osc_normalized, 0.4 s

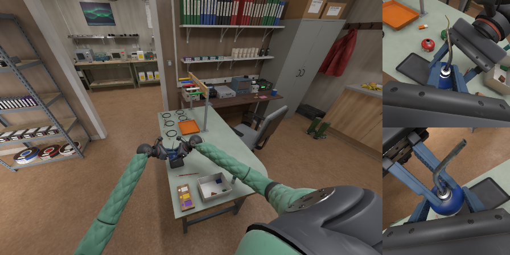R 744 -198 151, 36 66 -66, 88 -48 0, 69. L 743 -197 189, 16 -81 -57, -98 -19 0, 23. Camera 142 -42 857, 72 -35 -60, -44 -90 0

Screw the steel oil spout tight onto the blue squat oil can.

[0.003, 0.001, 0.001, 0.001, 0.006, 0.466, -0.08, 0.001, -0.001, 0.000, 0.007, 0.002, -0.484, 0.78]
